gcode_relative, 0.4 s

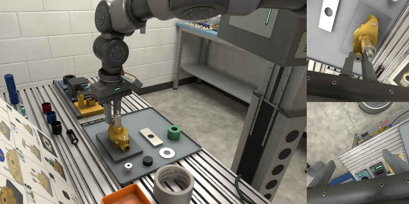R 412 -330 1129, 0 0 -100, 0 100 0, 110. L 582 58 941, 0 0 -100, 88 47 0, 19. Base. Camera 656 652 1325, -28 -83 -48, -96 29 6

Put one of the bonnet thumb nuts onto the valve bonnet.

T2 G91 G1 X0.7 Y0.3 Z-0.2 A0.1 B-0.2 C-48.5 S0.0
